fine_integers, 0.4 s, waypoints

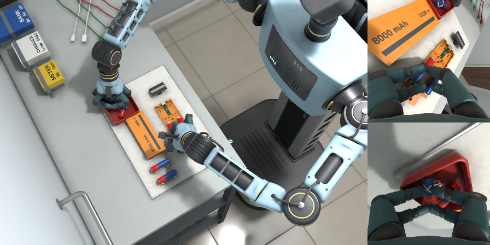R 573 -272 21, 22 26 -94, -86 51 -5, 8, tips 19 -12 108, 19 12 108, -19 6 108, -19 -6 108. L 441 -86 38, 0 -67 -75, -63 -58 52, 0, tips 1 0 132, 19 -13 106, -19 -12 106, -19 12 105. Base. Camera 683 388 1340, -20 -34 -92, -85 52 -1
57266,-27192,2081,-13948,24408,1757,793,1864,-1234,10765,1857,1179,10798,-1857,577,10772,-1857,-581,10753,44099,-8575,3799,22984,-8097,3036,0,126,-45,13212,1857,-1295,10582,-1857,-1233,10558,-1857,1242,10522,0,0,0

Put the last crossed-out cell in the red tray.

57300,-27206,4872,-13956,24433,1763,2050,1865,-1816,10839,1857,1835,10897,-1857,1749,10865,-1857,-1743,10837,44080,-8518,2914,23127,-8120,2927,0,28,-778,12828,1857,-1310,10576,-1857,-1240,10549,-1857,1261,10554,-1,-1,0
